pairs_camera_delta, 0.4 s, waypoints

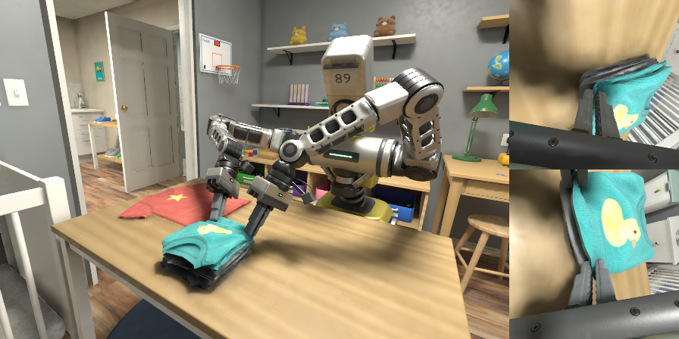R -102 126 678, -14 88 -45, -40 -47 -79, 7. L -7 144 615, -49 87 -1, -60 -34 -72, 6. Base. Camera 1143, 2 -96 -26

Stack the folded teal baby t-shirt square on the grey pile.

R: position x=+1 y=-4 z=+1 grip=+20 | L: position x=+2 y=-3 z=+2 rotation rx=+0.2 ry=+0.1 rz=-0.4 grip=+21
